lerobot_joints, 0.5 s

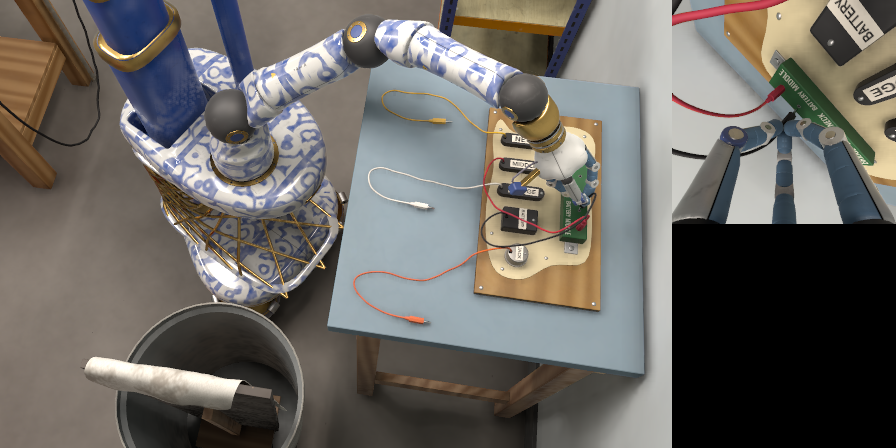R joints 127 -58 91 58 72 67 -138, 729 213 92, 64 9 -77, -50 80 -33, 3, tips 0 -10 146, 8 4 145, -8 5 146. Torso joints 300. Base. Camera 707 -436 1163, -26 29 -92, 80 60 -3
{"j1.pos": 127.1, "j2.pos": -57.5, "j3.pos": 91.3, "j4.pos": 57.9, "j5.pos": 72.4, "j6.pos": 67.1, "j7.pos": -137.9, "grip.pos": 2, "thumb_x.pos": 0.0, "thumb_y.pos": -10.0, "thumb_z.pos": 146.2, "index_x.pos": 7.6, "index_y.pos": 4.5, "index_z.pos": 144.8, "middle_x.pos": -7.7, "middle_y.pos": 5.3, "middle_z.pos": 146.1, "t1.pos": 300.1, "forward.pos": 0.0, "left.pos": 0.0, "turn_left.pos": 0.0}

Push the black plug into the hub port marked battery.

{"j1.pos": 126.0, "j2.pos": -57.8, "j3.pos": 91.5, "j4.pos": 60.0, "j5.pos": 72.8, "j6.pos": 65.6, "j7.pos": -139.0, "grip.pos": 0, "thumb_x.pos": 0.0, "thumb_y.pos": -8.2, "thumb_z.pos": 145.4, "index_x.pos": 7.0, "index_y.pos": 4.3, "index_z.pos": 144.5, "middle_x.pos": -5.3, "middle_y.pos": 2.7, "middle_z.pos": 144.7, "t1.pos": 300.1, "forward.pos": 0.0, "left.pos": 0.1, "turn_left.pos": 0.0}
